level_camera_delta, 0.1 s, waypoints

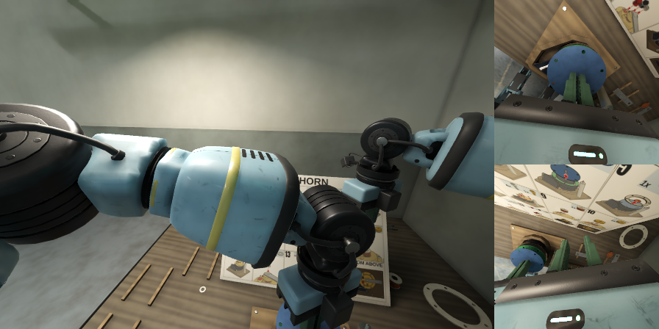R 255 273 322, 0 100 0, 94 0 35, 28. L 104 349 181, 0 100 -1, 94 0 35, 5. Base. Camera 465, 0 34 94, 100 0 0

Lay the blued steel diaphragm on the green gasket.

R500500500501500501500 L500502499501500501495 B500500500
